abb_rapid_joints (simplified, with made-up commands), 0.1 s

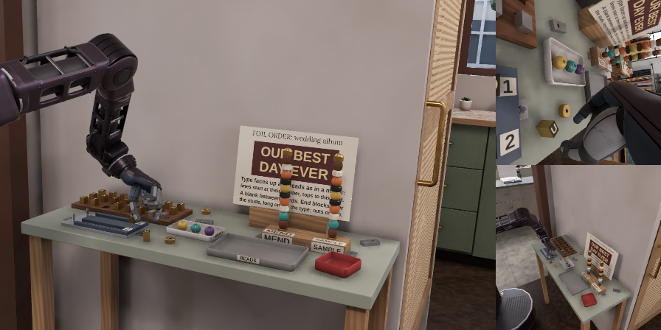R joints 109 -2 -143 91 -92 78 -69, 494 -95 55, -28 -40 -87, 83 -56 0, 15, tips 13 20 104, 13 59 106, 5 36 61, -9 34 55, -19 33 48. Torso joints 642. Base. Camera -260 -1119 462, 71 67 -21, 70 -72 5
MoveAbsJ [108.5,-1.6,-143.1,90.9,-91.6,78.5,-69.4], v10, fine, tool0;
g_MoveTo 14.8;
Set_thumb [12.6,20.1,104.3];
Set_index [12.6,58.8,105.6];
Set_middle [5.3,36.3,61.3];
Set_ring [-8.7,33.7,55.0];
Set_little [-18.6,33.2,47.8];
Set_torso [641.8];
Set_base [0.0,0.0,0.0];

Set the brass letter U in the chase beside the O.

MoveAbsJ [111.6,6.1,-141.7,105.5,-110.5,70.7,-68.6], v600, fine, tool0;
g_MoveTo 14.7;
Set_thumb [12.6,19.2,104.4];
Set_index [12.1,59.1,104.9];
Set_middle [5.1,36.4,62.0];
Set_ring [-8.8,33.6,55.2];
Set_little [-17.6,33.2,48.8];
